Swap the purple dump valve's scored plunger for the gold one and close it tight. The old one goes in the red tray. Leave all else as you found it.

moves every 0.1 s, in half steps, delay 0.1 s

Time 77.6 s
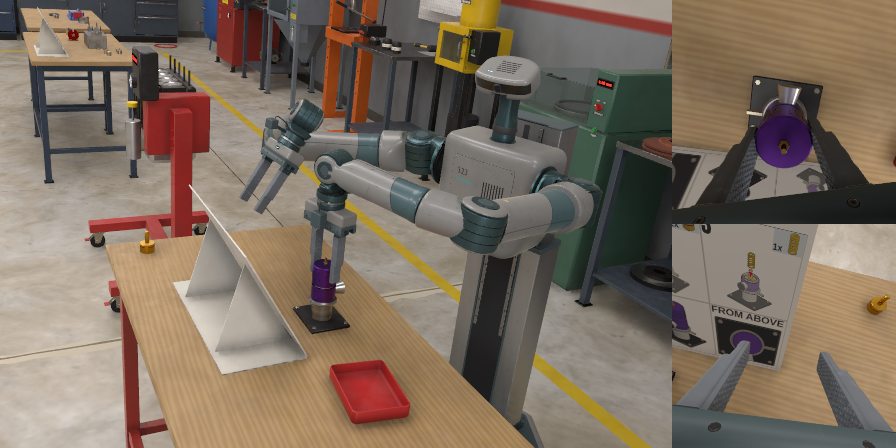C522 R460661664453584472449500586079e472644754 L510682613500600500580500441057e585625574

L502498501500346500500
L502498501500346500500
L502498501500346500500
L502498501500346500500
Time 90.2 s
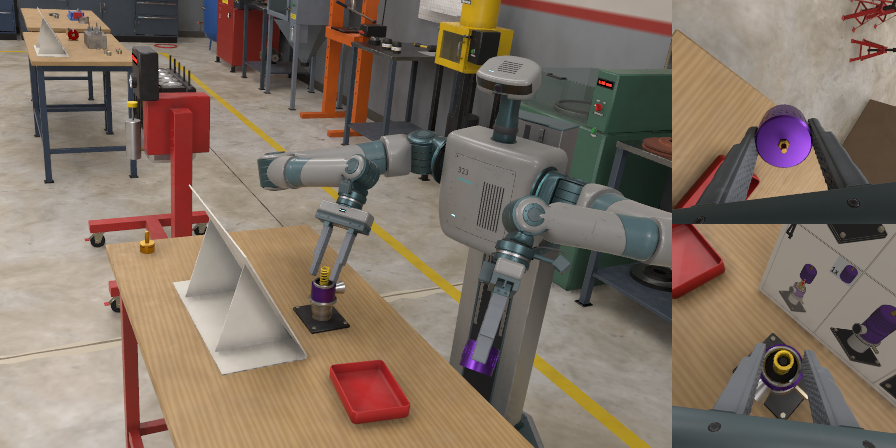C522 R509682611473583451412500548043e474650706 L576662504472584453478447418057e679616545

R501498502500500500460
R501498504500500500460
R501498504500500500490
R501498502500500500490
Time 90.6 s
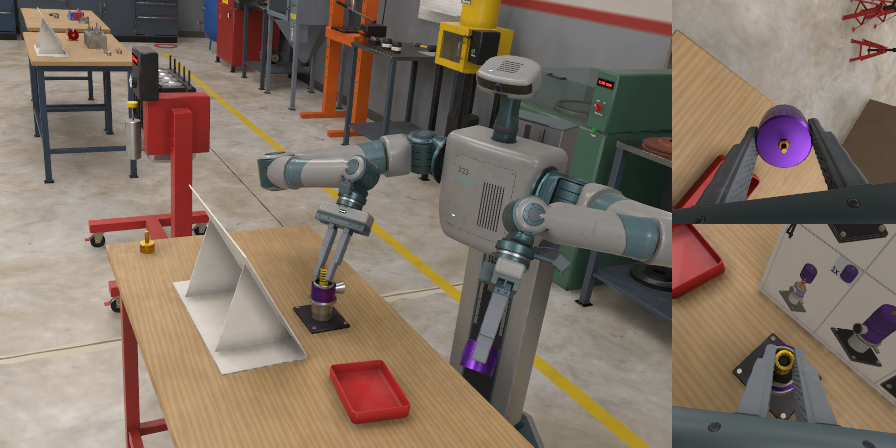C522 R509682611472582451412500548019e474650706 L576662504472584453478447418057e679616545

R501498502500500500490
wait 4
R499478504
R499458504
R501434502
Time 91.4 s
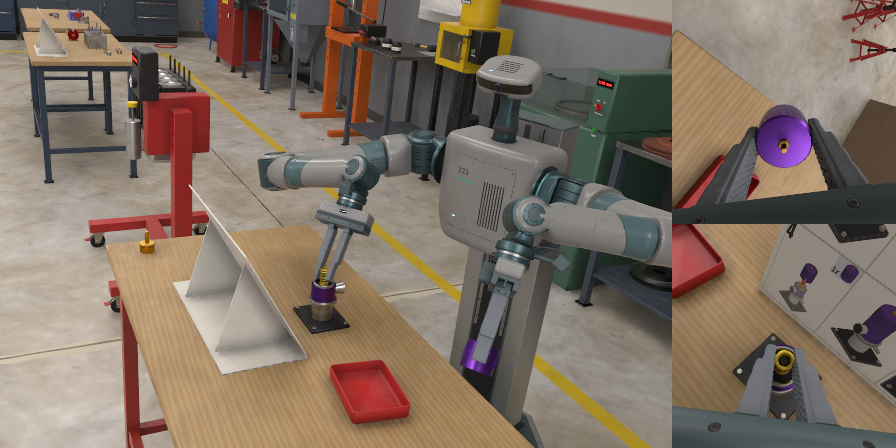C522 R509681611473583451412500548019e474649706 L576662504472584453478447418057e679616545

R506422498
R527428480500496500500
R553444458500490500500
R579468436500484500500
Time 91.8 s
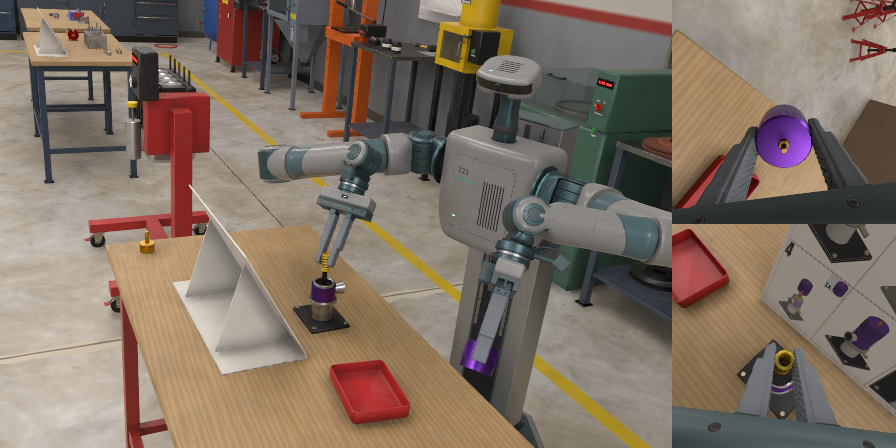C522 R510670609473583450412500547019e475642700 L576662504472584453478447418057e679616545

R595488423498480501500
R604502419498476501500
R606510418498474501500
R604522420498474501500e548512412
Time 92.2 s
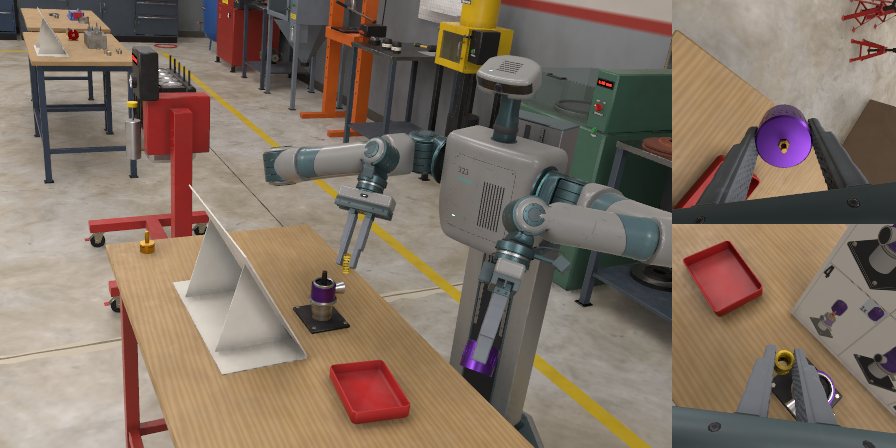C522 R525668597478583448407500538019e481641684 L576662504472584453478447418057e679616545

R599540424498476501500e548522420
R585566434498480501500e541540439
R567588450498482499500
R545608468
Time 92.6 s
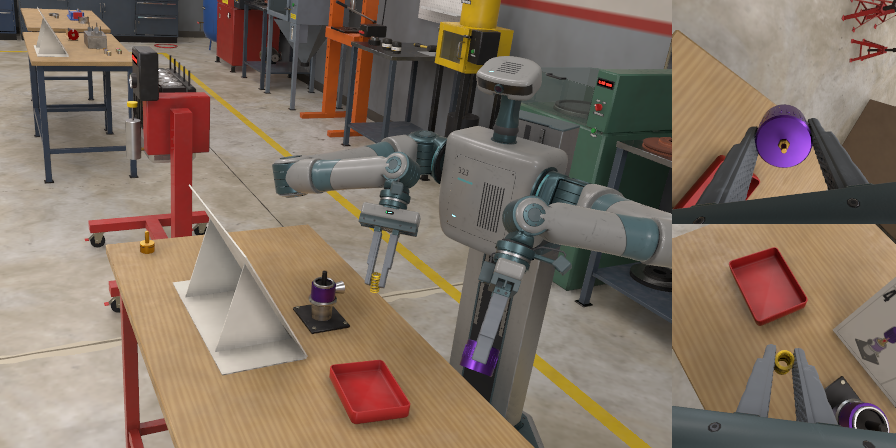C522 R540675585485582446403499526019e489645673 L576662504472584453478447418057e679616545

R526614482499492498500
R514602492500494500500
R510578497
R506548500
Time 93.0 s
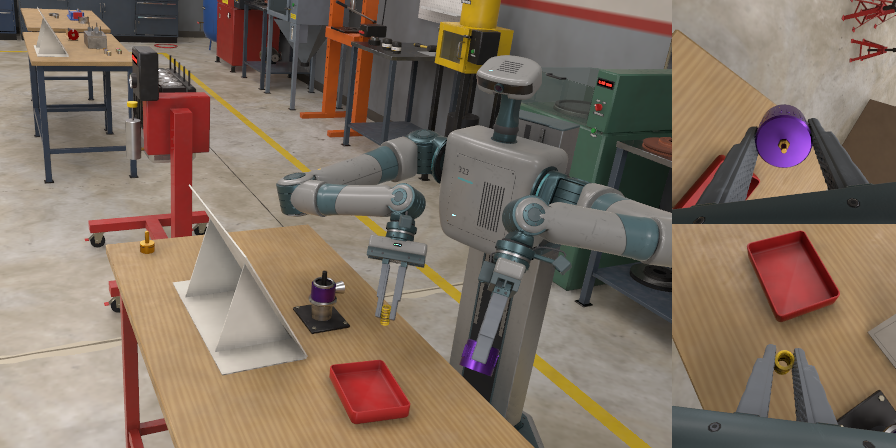C522 R545693581488583445402500521019e491657673 L576662504472584453478447418057e679616545

hold
hold
hold
hold
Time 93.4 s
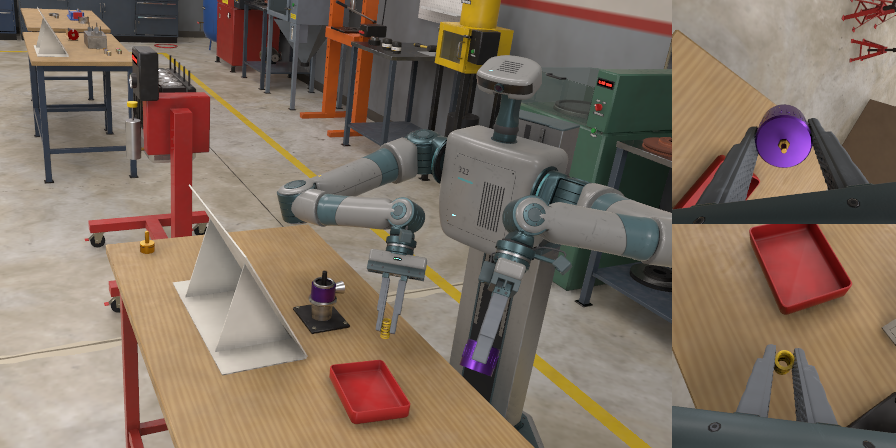C522 R545697581488582445402500521019e491659673 L576662504472584453478447418057e679616545

hold
hold
R499496502
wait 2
R499510502
R499524502
R499538504
